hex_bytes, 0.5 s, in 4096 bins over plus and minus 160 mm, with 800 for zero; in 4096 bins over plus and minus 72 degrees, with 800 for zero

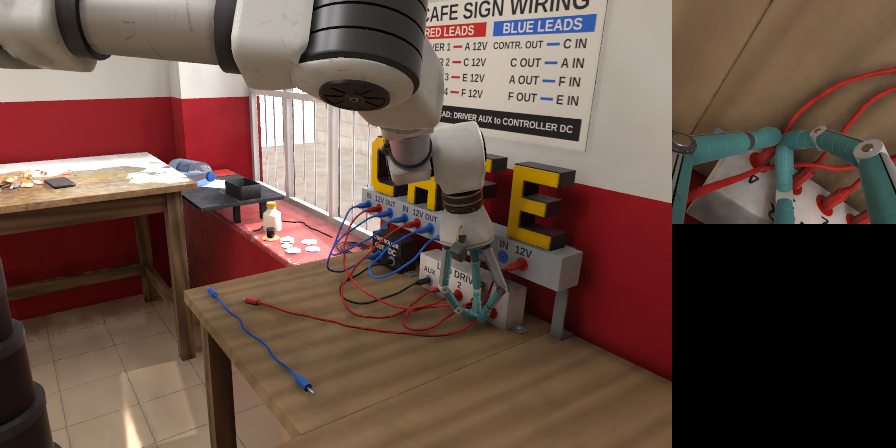R 236 407 783, 21 97 13, -63 3 77, 0, tips 0 -9 198, 1 2 199, -4 3 196. Base. Camera 433, 0 30 95, 100 0 0

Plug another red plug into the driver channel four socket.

8998147CB7FA80A803F188006A18A99C190391E6848DF8F9800800800
